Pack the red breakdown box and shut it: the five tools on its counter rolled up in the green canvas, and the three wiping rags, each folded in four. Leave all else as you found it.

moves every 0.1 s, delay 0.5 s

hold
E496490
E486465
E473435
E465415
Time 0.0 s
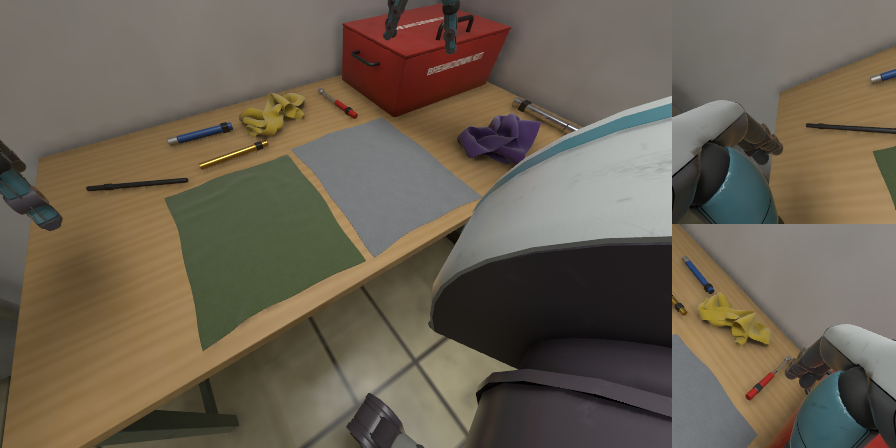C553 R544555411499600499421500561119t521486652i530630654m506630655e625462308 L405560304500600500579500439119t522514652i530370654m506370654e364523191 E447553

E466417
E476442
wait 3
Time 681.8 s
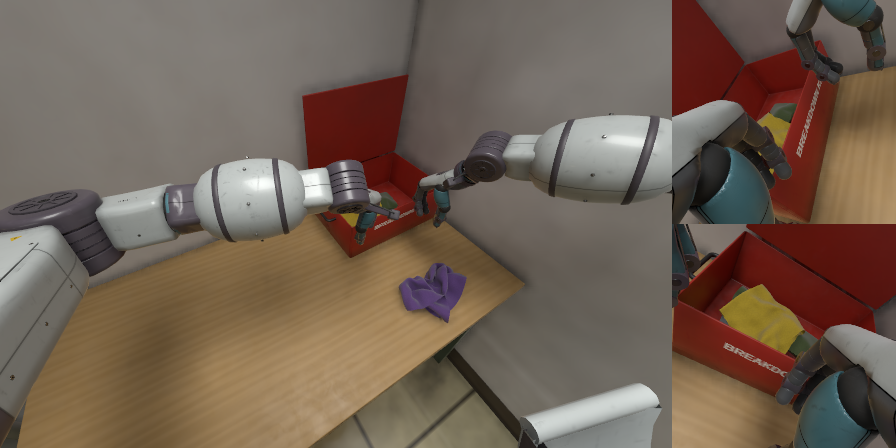C546 R570638386506599486462515591044t521526653i530590655m506591654e655543293 L521634369500600501461501408047t521476653i530408654m506408655e398578316 E488545

R527526474501502501500 L524525466500507500500e517519500
R527525476502502501500 L524525468500506500500e518519500
R523522480502502500500 L522522473500505500500e517517499
R517518485 L516517480500504500500e513513499
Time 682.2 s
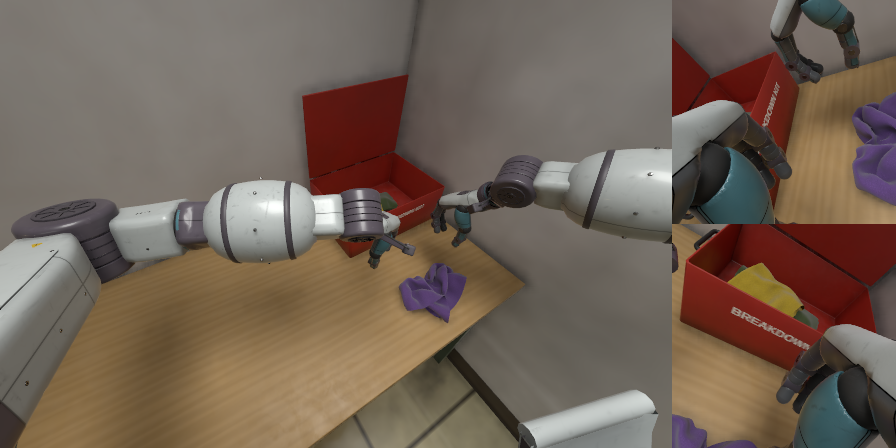C546 R582644374505599487465514593047t522524653i530592655m506592655e663548277 L530640353500600500450500413048t521476653i530408654m506407655e401582316 E488545

R508509493 L509509490
R503505497
hold
hold
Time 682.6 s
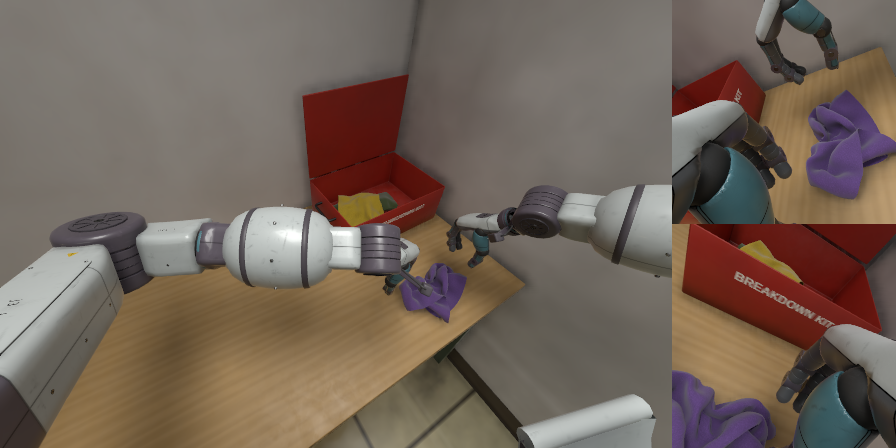C546 R593654363504599489467512594049t522523653i530593655m506593655e668552263 L540649339500600500442500419049t521477653i530407655m506407655e408589316 E488545

hold
hold
hold
R499500501
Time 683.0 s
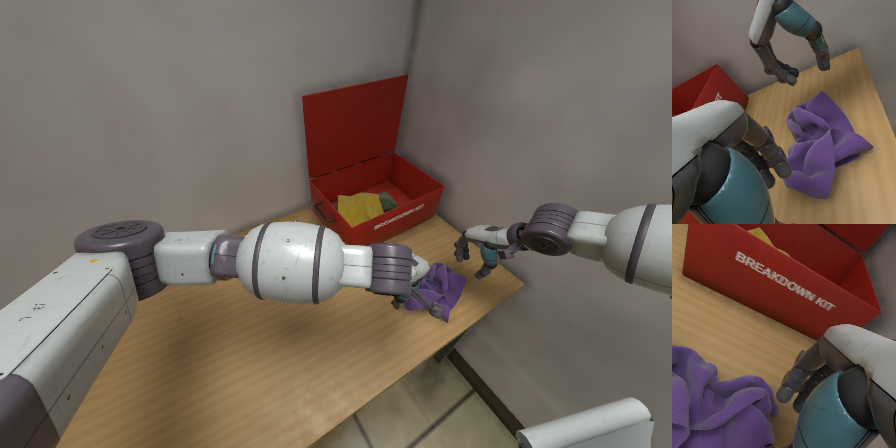C546 R597659359504599490468511594049t522523653i530593655m506593655e669553259 L544654334500600500439500421049t521477653i530407655m506407655e412593316 E488545

hold
hold
hold
R501501500t500499500i500501500m500501500 L507501499500502499500t500501500i500499500
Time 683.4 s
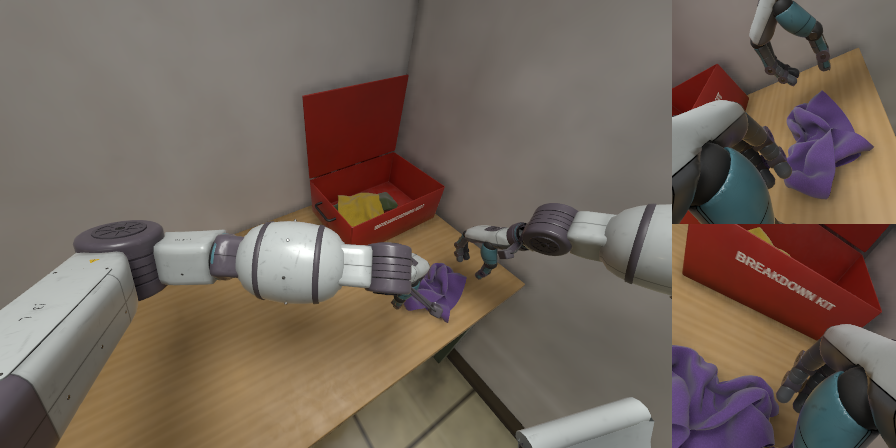C546 R597659359504599490468511594049t522523653i530593655m506593655e669553259 L544654334500600500439500421049t521477653i530407655m506407655e412593316 E488545

R502501501501499501500 L515503498501504498500m500499500
R503502501502497501500 L524505498503507498500
R504503502502496501500t500499500 L530506498504509498500t500501500i500499500m500499500e520504505
R504504502502496501500 L532508498504509497500e521504505
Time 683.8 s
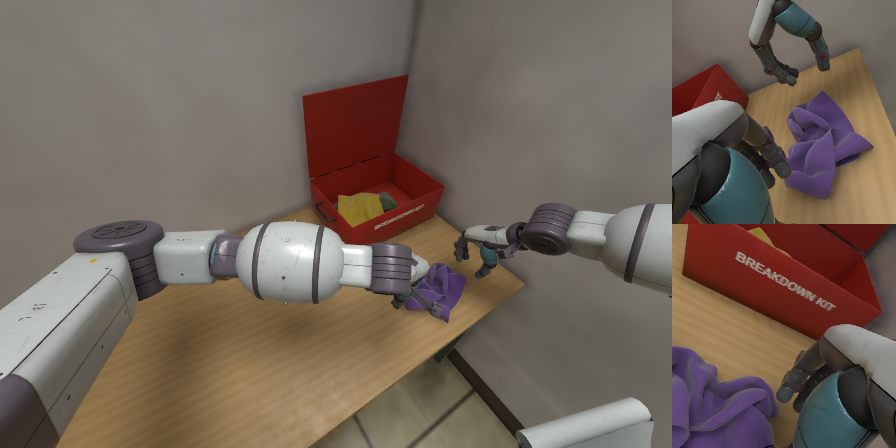C546 R597659360504599490468511594049t522523653i530593655m506593655e669553259 L544654334500600500439500421049t521477653i530407655m506407655e412593316 E488545

R504505502502496501500 L532510498503509496500t500502500m500499500
R503506501502496501500 L531513499503509496500
R502507501502496501500 L530513499503509496500
R502508502502496501500 L529515499503509496500
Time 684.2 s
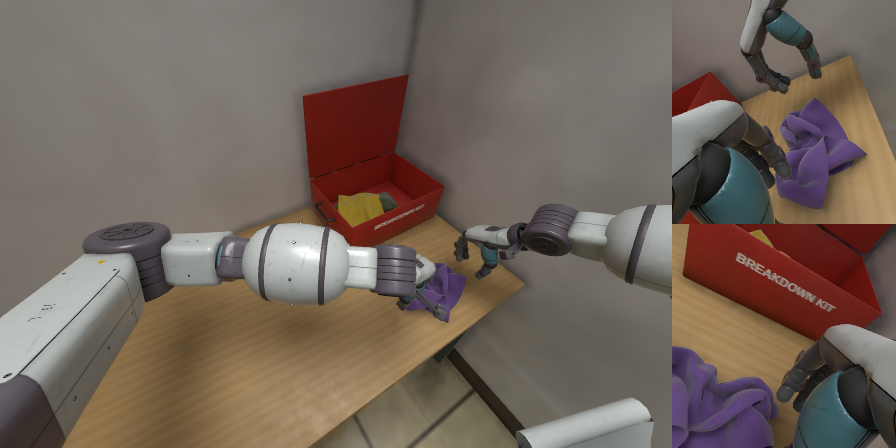C546 R598659360503600491467509594050t521523653i530593655m506594655e669553258 L549655333502600502435502424050t521477653i530406655m506406655e415595316 E488545

R503510502502496501500 L527519500503508496500e517510499
R503511502503497501500 L525523501503508496500
R503513501503497501500 L521524502502507497500
R502512501503497501500 L515523502501505497500
